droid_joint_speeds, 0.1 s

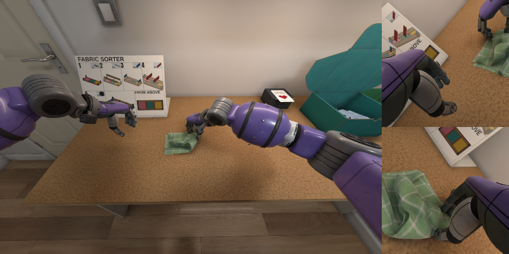R joints 93 31 -76 95 49 -57 28, 570 -14 20, 1 1 -100, 79 61 1, 33, tips 15 23 124, 21 70 125, 4 71 125, -13 71 121. L joints 101 72 -72 119 68 -57 27, 508 234 123, 1 -1 -100, -91 41 -1, 36, tips 15 -21 125, 21 -72 125, 4 -73 125, -12 -73 122. Torso joints 363. Base. Head 0 46. Camera 186 0 463, 70 0 -72, 0 -100 0

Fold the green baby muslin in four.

[0.00, 0.00, 0.00, 0.00, 0.00, 0.00, 0.00, 0.72, 0.010, 0.030, -0.010, 0.000, -0.020, -0.010, 0.000, 0.000, -0.010, 0.000, -0.040, 0.000, 0.00, 0.00, 0.00, 0.00, 0.00, 0.00, 0.00, 0.62, 0.000, 0.000, 0.000, 0.000, 0.000, 0.000, 0.000, 0.000, 0.000, 0.000, 0.000, 0.000, 0.000, 0.000, 0.000, 0.00, 0.00, 0.00]
